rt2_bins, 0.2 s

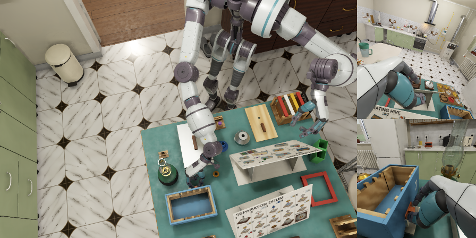R 871 264 58, 42 34 -84, 67 -74 4, 4, tips 30 36 153, 30 79 155, 8 43 95. L 511 554 560, 65 -29 -70, -41 -91 0, 26, tips 29 -35 154, 30 -94 159, 7 -70 144. Base. Camera 1100 423 1661, -30 -27 -92, -54 84 -7

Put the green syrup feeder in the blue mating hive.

0 128 128 128 128 128 128 246 128 128 128 128 128 128 128 128 128 128 128 128 128 128 128 215 128 128 128 128 131 128 128 135 123 128 128 128
